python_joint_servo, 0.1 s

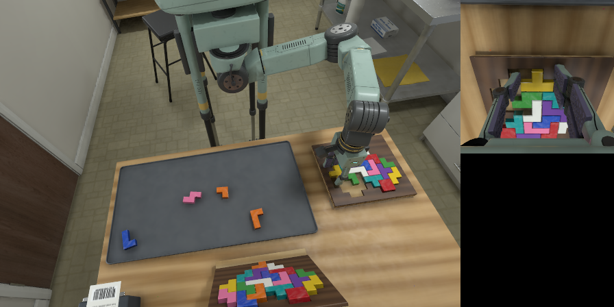R joints -87 102 79 106 75 97 69, 625 248 36, 0 0 -100, -100 2 0, 52. Torso joints 589. Base. Camera 942 -56 704, -56 0 -83, 14 98 -10
arm.servo_j([-1.510, 1.779, 1.376, 1.851, 1.314, 1.698, 1.210])
arm.gripper.move(0.052)
torso.move(0.589)
base.move(0.000, 0.000, 0.000)

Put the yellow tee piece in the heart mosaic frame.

arm.gripper.move(0.067)
